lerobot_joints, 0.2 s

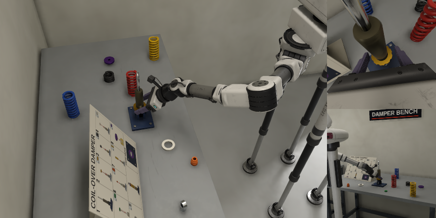R joints -43 105 113 110 138 30 -74, 847 -145 863, 66 -39 -64, -50 -87 1, 72. Torso joints 600. Base. Camera 1057 861 1937, -20 -65 -73, -95 30 0
{"j1.pos": -42.7, "j2.pos": 105.3, "j3.pos": 112.9, "j4.pos": 110.5, "j5.pos": 137.7, "j6.pos": 30.3, "j7.pos": -73.9, "grip.pos": 65, "t1.pos": 600.3, "forward.pos": 0.0, "left.pos": 0.0, "turn_left.pos": 0.0}

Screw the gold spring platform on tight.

{"j1.pos": -38.3, "j2.pos": 100.8, "j3.pos": 108.9, "j4.pos": 112.6, "j5.pos": 142.9, "j6.pos": 54.7, "j7.pos": -90.1, "grip.pos": 65, "t1.pos": 600.0, "forward.pos": 0.0, "left.pos": 0.0, "turn_left.pos": 0.0}
